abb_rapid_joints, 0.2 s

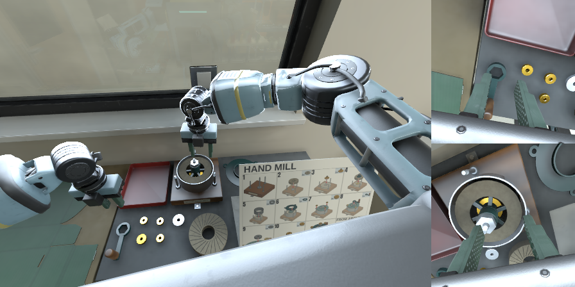R joints 108 11 -115 74 -76 71 -106, 516 -53 978, -1 -1 -100, -26 -97 2, 53. L joints 73 51 -76 112 72 -89 53, 407 243 931, 0 0 -100, -11 -99 0, 32. Torso joints 507. Base. Head -12 45. Camera 106 -17 1435, 69 -15 -71, -21 -98 0
T_ROB_R: MoveAbsJ [107.8,10.6,-114.5,74.1,-75.5,71.2,-105.6], vmax, fine, tool0;
T_ROB_R: g_MoveTo 53.0;
T_ROB_L: MoveAbsJ [73.2,51.0,-76.0,112.0,71.8,-89.2,52.7], vmax, fine, tool0;
T_ROB_L: g_MoveTo 32.0;
Set_torso [507.4];
Set_base [0.0,0.0,0.0];
Set_head [-12.0,45.0];

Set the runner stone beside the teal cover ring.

T_ROB_R: MoveAbsJ [105.7,6.6,-113.7,70.5,-76.4,71.3,-112.2], vmax, fine, tool0;
T_ROB_L: MoveAbsJ [73.1,50.9,-76.1,111.9,71.8,-89.2,52.8], vmax, fine, tool0;
Set_base [-0.1,0.0,0.0];
Set_head [-11.9,45.0];
